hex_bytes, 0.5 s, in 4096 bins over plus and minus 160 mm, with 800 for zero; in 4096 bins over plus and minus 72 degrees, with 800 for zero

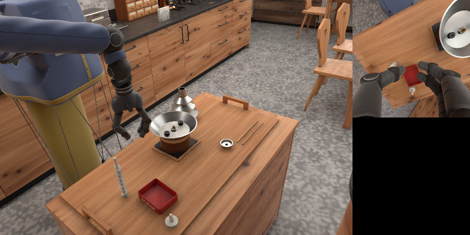R -211 612 837, 2 100 -1, 92 -1 39, 30, tips 0 -27 176, 15 26 178, -15 26 178. Base. Camera 863, -4 55 83, 100 8 0

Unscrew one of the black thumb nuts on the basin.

B03C639DE8187FE9F1CE5800800800800800800800800800800800800
